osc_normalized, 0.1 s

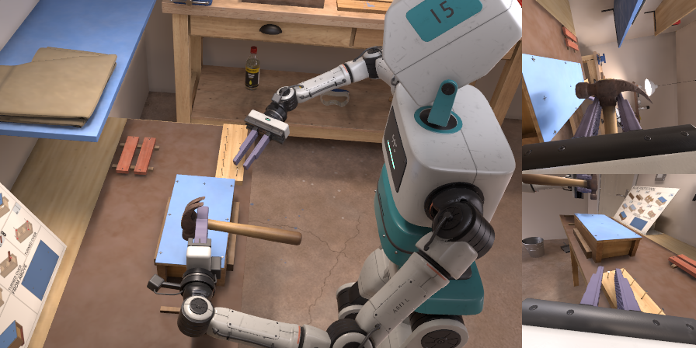R 487 -261 904, 48 81 -35, 86 -51 0, 24. L 562 111 1051, 4 -100 0, -1 0 100, 31. Base. Camera 469 995 1974, -2 -75 -66, -100 -2 6

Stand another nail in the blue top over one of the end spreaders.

[0.015, 0.021, -0.021, 0.000, 0.000, 0.000, 0.77, 0.000, 0.000, 0.000, 0.000, 0.000, 0.000, 0.98, 0.000, 0.000, 0.000]
